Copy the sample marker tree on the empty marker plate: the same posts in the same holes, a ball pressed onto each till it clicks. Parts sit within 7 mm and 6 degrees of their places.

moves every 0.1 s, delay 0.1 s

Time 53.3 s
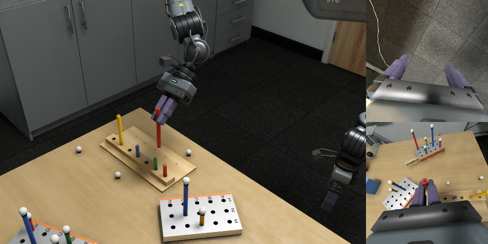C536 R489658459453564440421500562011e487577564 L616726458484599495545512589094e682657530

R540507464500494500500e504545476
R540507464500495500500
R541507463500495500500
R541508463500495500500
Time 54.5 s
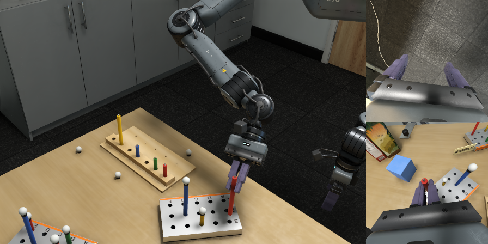C536 R533678417466564431410499544011e504617529 L616726458484599495545512589094e682657530

R499511501
R499504501
hold
hold
R500502501
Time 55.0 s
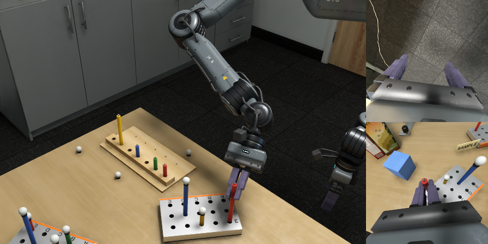C536 R533682417466564431410500543011e505618527 L616726458484599495545512589094e682657530

R501503502
R501504501
R500504500
R500505500
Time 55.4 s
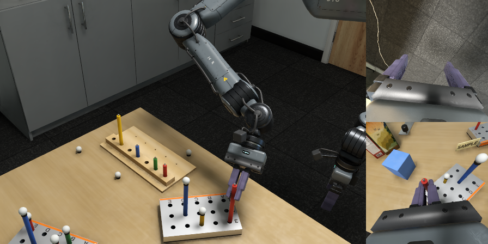C536 R534684418466564431410500543011e505618527 L616726458484599495545512589094e682657530

R500506501
hold
hold
hold
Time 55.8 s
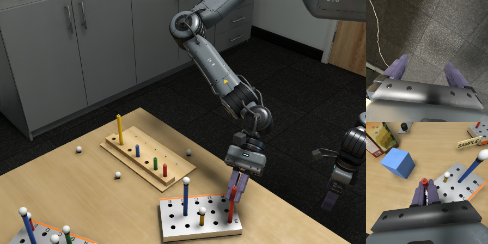C536 R534685418466564431410500543011e506618527 L616726458484599495545512589094e682657530

R500505500
R500510500
R500509500
R500505499500500500512
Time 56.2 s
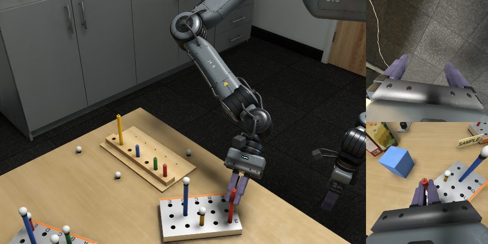C536 R534688418466564431410500543011e506619527 L616726458484599495545512589094e682657530

R500502499
hold
hold
hold
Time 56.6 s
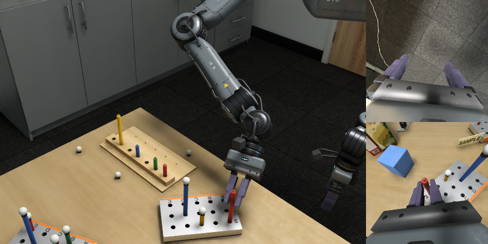C536 R534689418466564431410500543023e507619526 L616726458484599495545512589094e682657530

hold
hold
hold
hold
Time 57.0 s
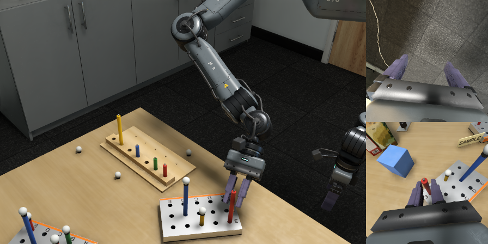C536 R534689418466564431410500543023e507619526 L616726458484599495545512589094e682657530

R503491507500500500513
R506481516
R507474525501501499500
R508469532501503499500
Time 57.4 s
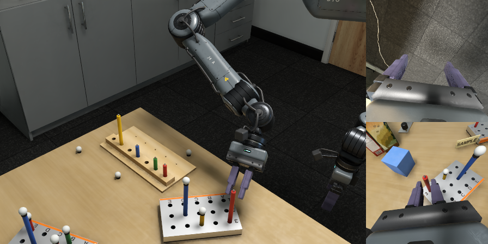C536 R536683423467564431410500543025e505618529 L616726458484599495545512589094e682657530

R506469538501503500500
R502475543501503500500
R493488546501503500500
R486502546501503499500
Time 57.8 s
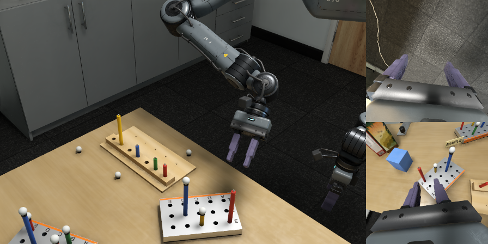C536 R537671440464565433412500547036e498612539 L616726458484599495545512589094e682657530

R480514544501503499500
R477522541502504500500
R475524540501504500500
R475525540501503499500
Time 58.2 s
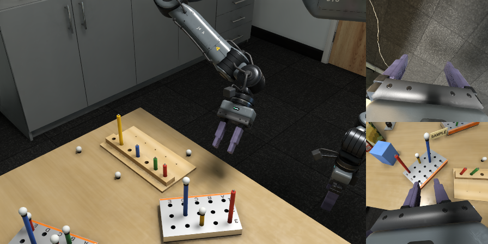C536 R527679462461567437415500552036e491600550 L616726458484599495545512589094e682657530

R474524540501503500500
R475524539501504500500
R476525539
R476525538501503500500
